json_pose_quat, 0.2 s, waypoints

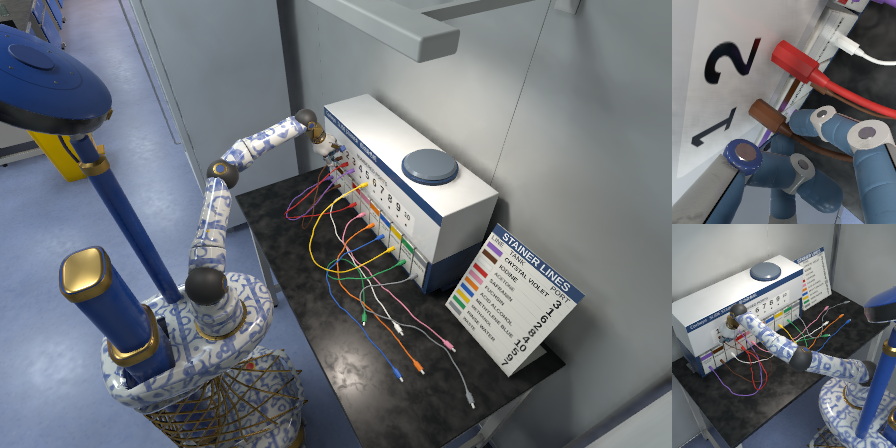R 651 344 1051, 47 15 -87, -88 10 -46, 21, tips 0 28 102, 11 7 145, -12 6 145. Base. Camera 114 -739 1892, 31 64 -70, 88 -47 -3
{"arm": {"position": [0.651, 0.344, 1.051], "rotation": [0.231, -0.661, 0.706, -0.111], "gripper": 0.021, "thumb": [0.000, 0.028, 0.102], "index": [0.011, 0.007, 0.145], "middle": [-0.012, 0.006, 0.145]}, "base": [0.000, 0.000, 0.000]}

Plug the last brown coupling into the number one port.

{"arm": {"gripper": 0.029, "thumb": [0.000, 0.028, 0.103], "index": [0.016, 0.010, 0.145], "middle": [-0.019, 0.010, 0.145]}}
